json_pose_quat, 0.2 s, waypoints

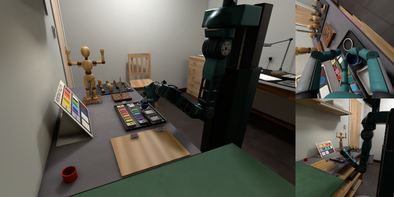R 339 -250 863, 8 -77 -63, 9 63 -77, 30, tips 0 -19 150, 21 12 152, -22 13 152. Base. Camera 795 501 1215, -50 -78 -37, -84 54 -1
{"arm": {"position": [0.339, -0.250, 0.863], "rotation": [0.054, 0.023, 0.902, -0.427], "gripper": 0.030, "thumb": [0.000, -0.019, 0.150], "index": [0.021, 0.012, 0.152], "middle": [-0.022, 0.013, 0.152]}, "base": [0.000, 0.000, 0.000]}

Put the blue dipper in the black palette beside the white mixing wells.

{"arm": {"position": [0.344, -0.252, 0.861], "rotation": [0.013, 0.005, 0.914, -0.405], "gripper": 0.015, "thumb": [0.000, -0.020, 0.150], "index": [0.015, 0.008, 0.149], "middle": [-0.016, 0.009, 0.149]}}
